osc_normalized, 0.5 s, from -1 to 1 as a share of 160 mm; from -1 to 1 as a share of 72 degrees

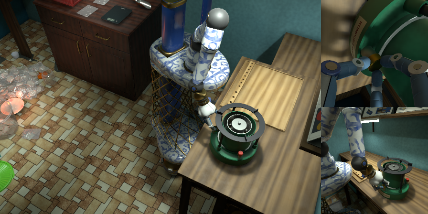R 403 -191 102, 57 9 -82, 81 15 57, 18, tips 0 -16 144, 16 10 145, -11 11 145. Base. Camera 946 -969 1340, -51 40 -76, 62 78 0

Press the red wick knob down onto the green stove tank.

[-0.010, 0.000, 0.008, 0.001, -0.002, -0.058, 0.96, 0.000, 0.000, 0.000, 0.000, 0.000, 0.000, 0.000, 0.000, 0.000, 0.000, 0.000, 0.000]
